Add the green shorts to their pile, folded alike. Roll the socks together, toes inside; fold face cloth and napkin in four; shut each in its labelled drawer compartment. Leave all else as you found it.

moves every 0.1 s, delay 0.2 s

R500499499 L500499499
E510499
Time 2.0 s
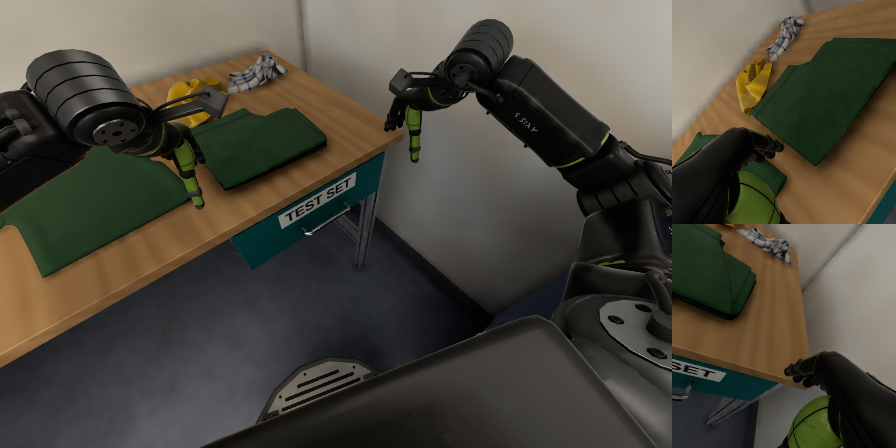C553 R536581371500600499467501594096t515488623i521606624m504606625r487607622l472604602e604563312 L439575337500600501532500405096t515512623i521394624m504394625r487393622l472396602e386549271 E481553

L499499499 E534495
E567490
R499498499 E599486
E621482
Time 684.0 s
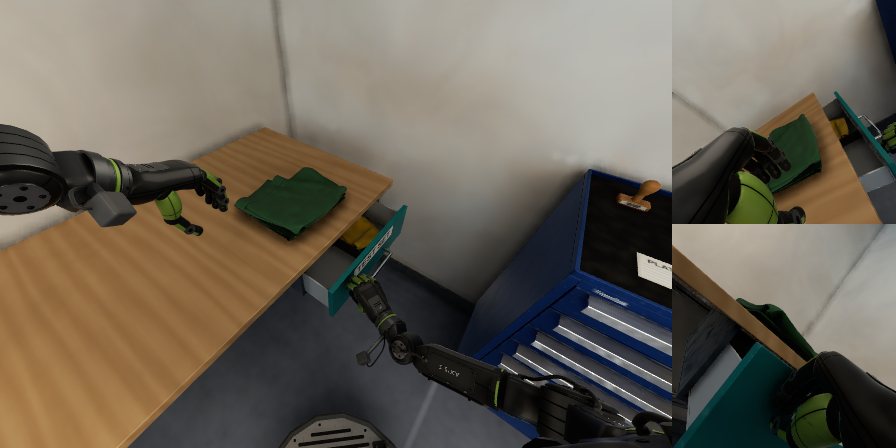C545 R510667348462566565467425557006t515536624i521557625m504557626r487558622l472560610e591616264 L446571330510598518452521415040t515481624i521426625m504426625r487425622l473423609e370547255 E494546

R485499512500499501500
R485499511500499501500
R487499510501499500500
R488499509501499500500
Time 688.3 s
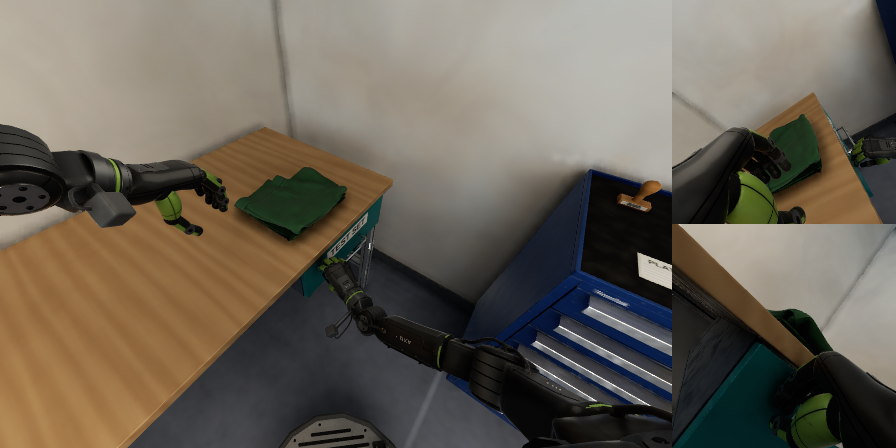C546 R491667363458564565465423553006t515536624i521558626m504557626r487558622l472560610e571617279 L446571330510598518452521415040t515481624i521426625m504426625r487425622l473423609e371547255 E494546

hold
R504498498t500499500i500502500m500501499r500501500l500501500 Lt500501500i500499500m500498500r500499500l500498500
R507498495t500496500i500505500m500504500r500503500l500503500 Lt500504500i500496500m500495500r500496500l500496500
R513499491i500504500m500504500
R517498487t500495500i500505500m500505500r500505500l500505500 Lt500506500i500495500m500495500r500494500l500495500
R521497484 Lt500504500r500496500
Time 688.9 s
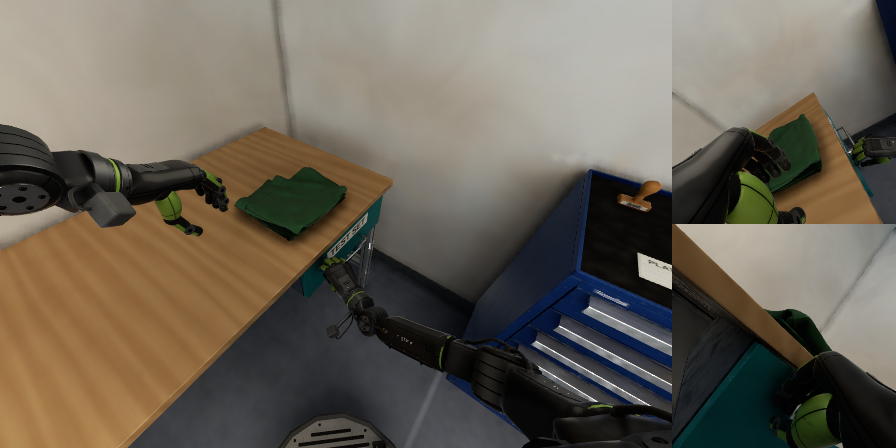C546 R492667363458564565465423553008t515535624i521559625m504559625r487559622l472561610e572617278 L446571330510598518452521415043t515482624i521424625m504424625r487424622l472421609e371547255 E494546

R521496483t500495500i500504500m500505500r500505500l500505500 Lt500504500i500496500m500496500r500496500l500496500
R517496486499500500500i500503500 Lt500503500i500497500
R512497490t500495500i500505500m500505500r500505500l500505500 Lt500503500i500496500m500497500r500497500l500497500
R509497493498500499500t500496500
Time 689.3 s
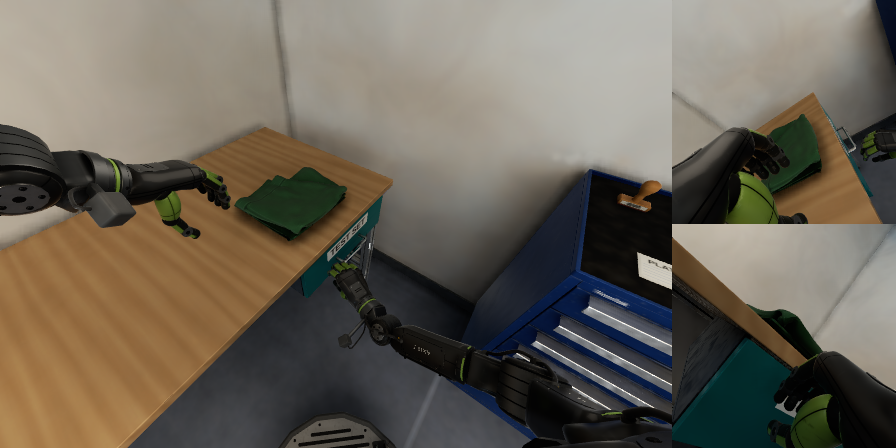C546 R499666357458564565465423554018t515531624i521563625m504563625r487564622l472566610e581617273 L446571330510598518452521415052t515487624i521420625m504419625r487419622l472417610e371547255 E494546

R506496495498501499500t500495500i500505500m500504500r500505500l501505500 Lt500503500i500497500m500497500r500497500l500497500
R505495496498501499500t500496500m500504500
R505495495498501498500t500495500i500505500m500505500r500505500l500505500 Lt500503500i500497500m500497500r500497500l500498499
R506493495498501498500t500496500m500504500e505502487
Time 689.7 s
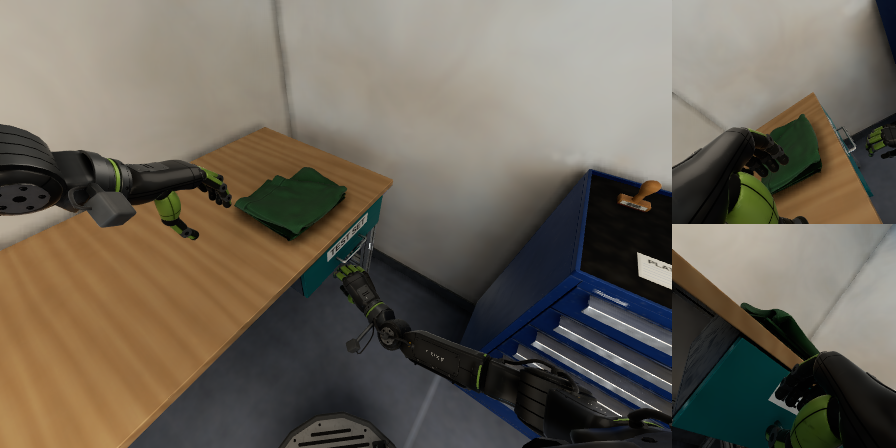C546 R504665353460566563465425556029t515525624i521569625m504569625r487570622l472572610e586617269 L446571330510598518452521415060t515490624i521415625m504416625r487415622l472412609e371547255 E494546

R506492494497500499500t500495500i500505500m500505500r500505500l500505500e505502487 Lt500503500i500497500m501497500r500497500l500497499
R505492494497500499500t500496500e505501489 Ll500496499
R505491494498501499500t501495500i500504500m500504500r500505500l500505499 Lt500504500i500497500m500497500r500497500l500495498
R506490494498501499500t501496500i500504500m500504500r500504500 Ll500497499
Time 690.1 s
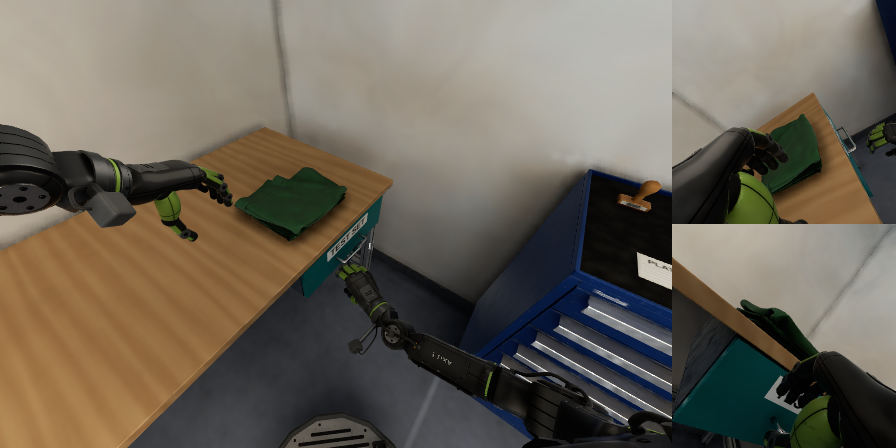C546 R506662351462570561463428559040t514520624i521574625m504575625r487575622l472577610e589617264 L446571330510598518452521415066t515493624i521412625m504413625r487412622l473413610e371547255 E494546

R506489494498501499500t500495500i500505500m500505500r500505500l500505500 Lt500503500i500497500m500497500r500497500l500497499
R505489494498500498500t500496500i500504500m500504500r500504500
R506488494498500498500t500495500i500505500m500504500r500504500l500504500 Lt500503500i500497500m500497500r500497500l500498499
R506488494498501499500t500496500i500504500m500504500r500504500
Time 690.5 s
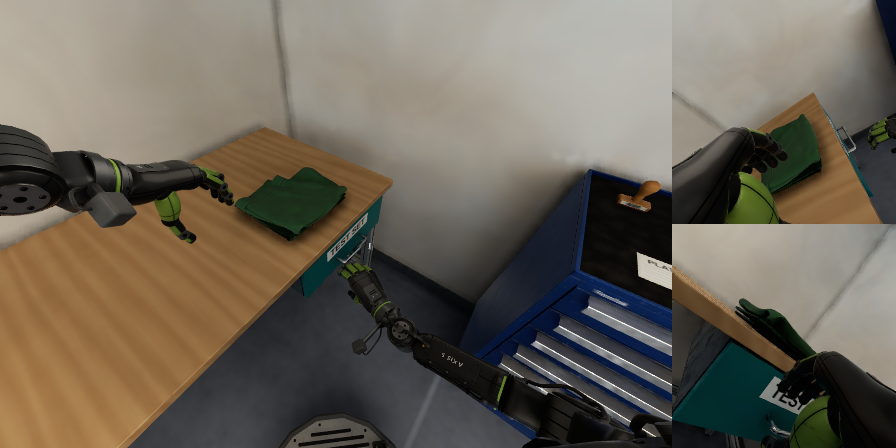C546 R508659349464572559463431562049t515515624i521579625m504579625r487580622l472582609e592617260 L446571330510598518452521415072t515497624i521410625m504410625r487409622l473407608e371547255 E494546

R506487493498501499500t500495500i500505500m500505500r500505500l500504500 Lt500503500i500497500m500497500r500497500l500497499
R505487493498500499500t500495500i500504500m500504500r500504500l500504500
R506486493498501499500t500495500i500505500m500505500r500505500l500505499 Lt500503500i500497500m500497500r500497500l499496498
R506486493497501498500t500496500m500504500r500504500
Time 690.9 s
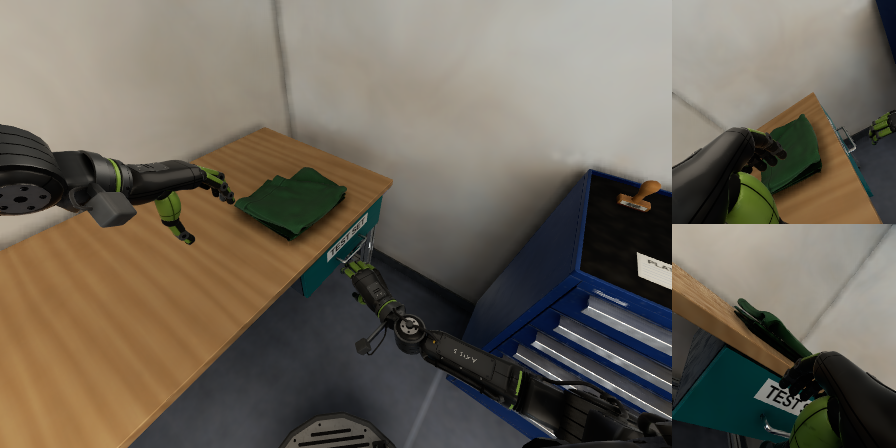C546 R511654346466575556461434565061t515509624i521585625m504585625r487586622l472587609e597613261 L446571330510598518452521415079t515500624i521406625m504407625r487406622l473407608e371547255 E494546

R506485493t500495500i500505500m500505500r500505500l500504498 Lt500503500i500497500m500497500r500497500l500497499
R506486492498500499500t500496500m500504500r500504500l500503499
R506485492497501499500t500494500i500505500m500505500r500505500l500505498 Lt500503500i500498500m500497500r500497500l499495498
R506484492497501498500
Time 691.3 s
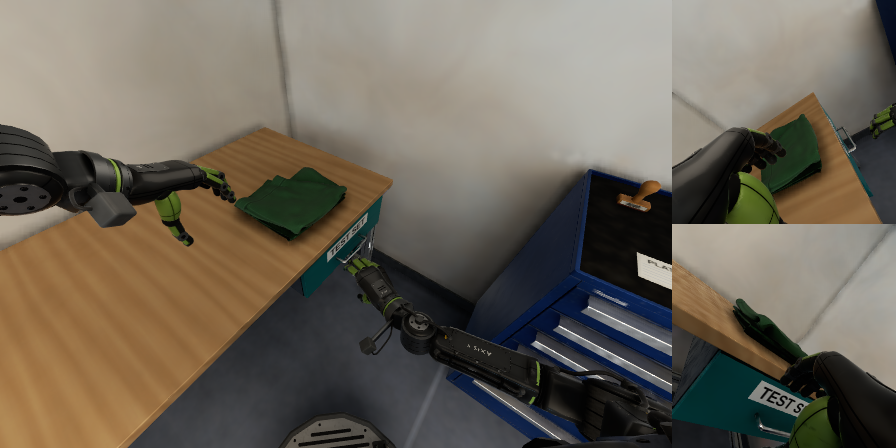C546 R513648343468578554461438567072t515504624i521591626m504591625r487591622l472592608e603608263 L446571330510598518452521415085t515503624i521403625m504404625r487403622l473406607e371547255 E494546

R506485492t500495500i500505500m500505500r500505500l500505498 Lt500503500i500498500m500497500r500497500l499496498
R506484492498500499500
R507484492497501499500t500495500i500505500m500505500r500505500l500504498 Lt500502500i500497500m500497500r500497500l500497499
R507484492498501498500
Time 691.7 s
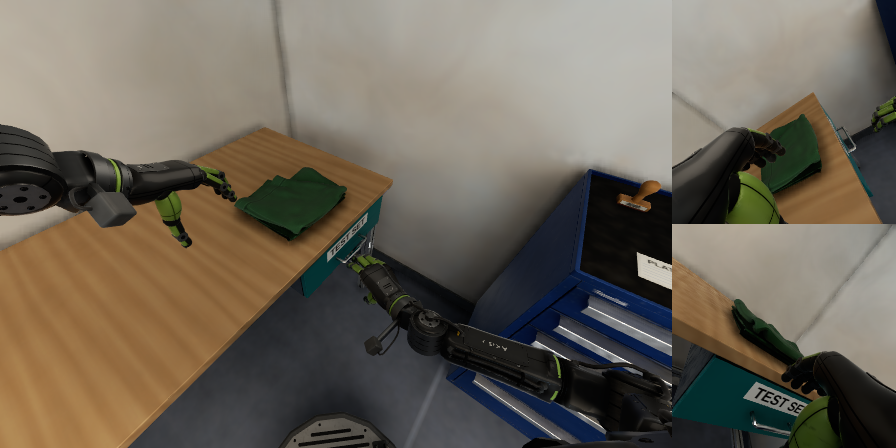C546 R516642339471581551460441570084t515497624i521596626m504596625r487597622l472597606e608603265 L446571330510598518452521415091t515507624i521400625m504400625r487400622l472401605e371547255 E494546

R506484492498500499500t500496500i500504500m500505500r500504500l500504498 Lt501502500i500498500m500497501r500497500l500498499
R505485492498500499500l500502499
R505487493498501499500t500497499i500502499r500503500l500502499 Li500499500m500498500l500499499
R504489495m500501500
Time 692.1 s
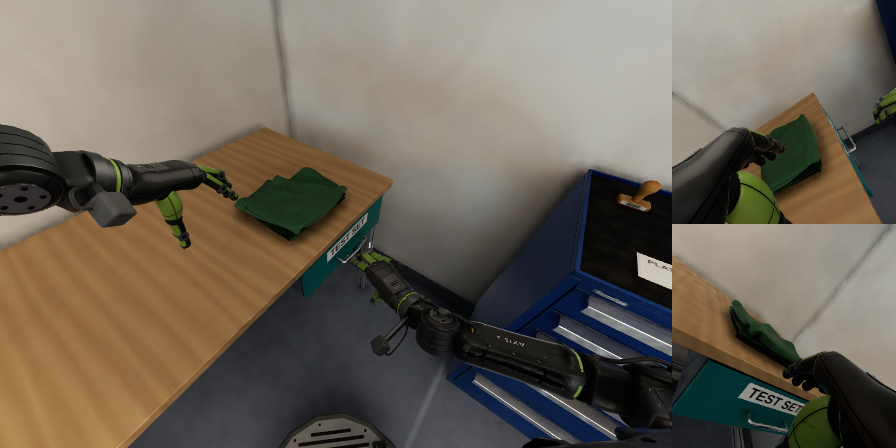C546 R518636336473583549459444572094t515492624i521601626m504601626r487601622l472601604e612598266 L446571330510598518452521415096t514509624i521397625m504398625r487397622l472398604e371547255 E494546

R503492497500500499500
hold
R501499498i500504499
hold
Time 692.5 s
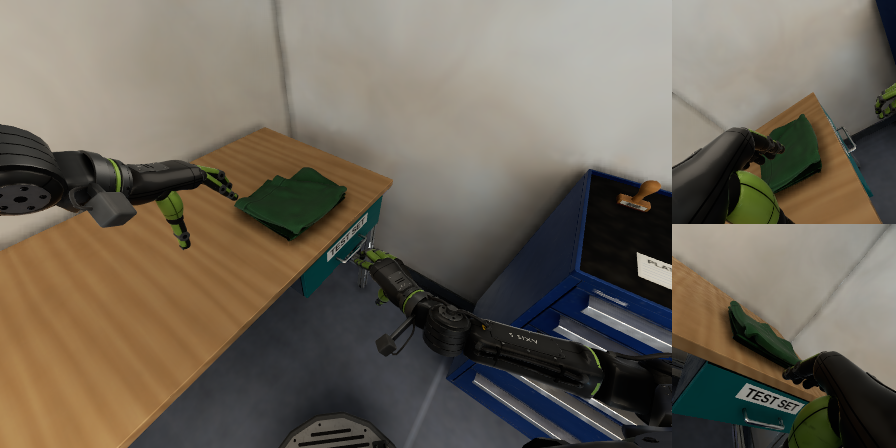C545 R520631334474585547459447574096t515490623i521600626m504604626r487605622l472603603e615595267 L446571330510598518452521415096t516510624i522397625m504395625r487395622l472400604e371547255 E494546

hold
hold
hold
R500499499
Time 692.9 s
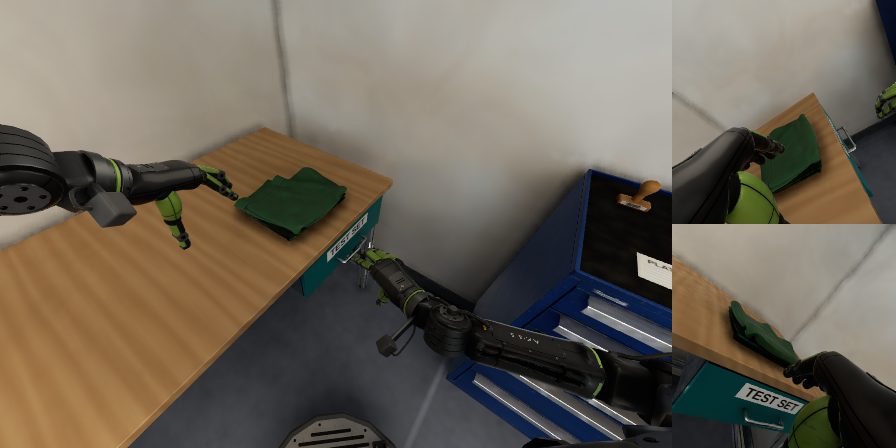C546 R521631334474585547459447574096t515489623i521603625m504604626r487605622l472603603e615595266 L446571330510598518452521415096t515510624i521397625m504395625r487395622l472400605e370547255 E494546

hold
hold
hold
hold
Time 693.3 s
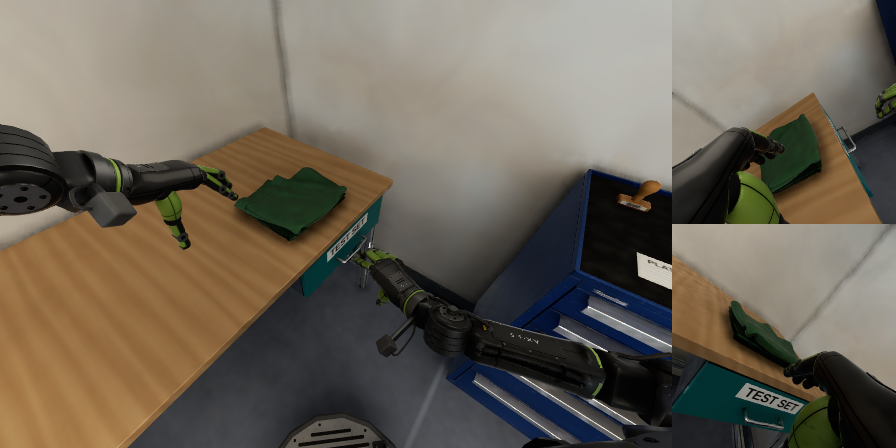C546 R521631334474585547459447574096t515489623i521604625m504604626r487605622l472603603e615595266 L446571330510598518452521415096t515510624i521397625m504395625r487395622l472400605e371547255 E494546

hold
hold
